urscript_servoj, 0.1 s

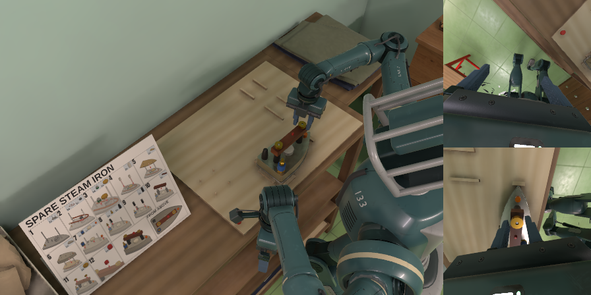R joints 101 83 -93 134 -84 95 151, 311 -316 153, 0 -1 -100, -98 18 0, 33. L joints -27 132 53 130 -50 79 -115, 299 186 266, 0 0 -100, 0 -100 0, 110. Torso joints 351. Base. Camera 245 739 1361, 18 -58 -79, -95 -31 0
servoj([1.7563, 1.4463, -1.6264, 2.3320, -1.4701, 1.6544, 2.6369]) # right
rq_move(179) # right
servoj([-0.4628, 2.3041, 0.9260, 2.2744, -0.8796, 1.3825, -2.0098]) # left
rq_move(0) # left
set_torso([0.351])
set_base([0.000, 0.000, 0.0000])

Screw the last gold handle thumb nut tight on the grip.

servoj([1.7274, 1.4473, -1.5959, 2.3332, -1.4739, 1.6554, 2.1627]) # right
